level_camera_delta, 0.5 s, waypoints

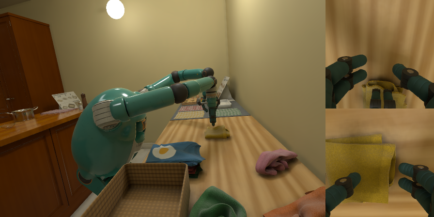R 263 306 1009, -1 100 -3, 24 3 97, 52, tips 0 -35 146, 12 34 147, -12 34 147. L 285 257 1130, 0 100 0, 97 0 -24, 35, tips 0 26 145, 12 -26 147, -12 -25 147. Base. Camera 1156, -2 18 98, 99 12 0

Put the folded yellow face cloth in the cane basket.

R493483442511500497501t500500500i500500500m500500500 L500500499500500500499t500501500i500500500m500499500 B500500500
